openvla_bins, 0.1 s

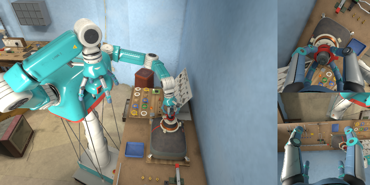R -145 -10 628, 2 77 64, 80 -39 45, 126, tips 0 -73 123, 72 0 123, 0 72 123, -72 0 123. L 204 127 1065, 18 85 50, -35 53 -78, 47, tips 0 30 123, 30 0 123, 0 -30 123, -30 0 123. Base. Camera 1806, -1 -77 -63

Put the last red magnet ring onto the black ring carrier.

128 128 128 128 128 128 255 128 128 128 128 128 128 128 128 128 128 128 128 129 129 128 130 127 130 64 128 128 128 128 128 128 128 128 128 128 128 128 128 128 128
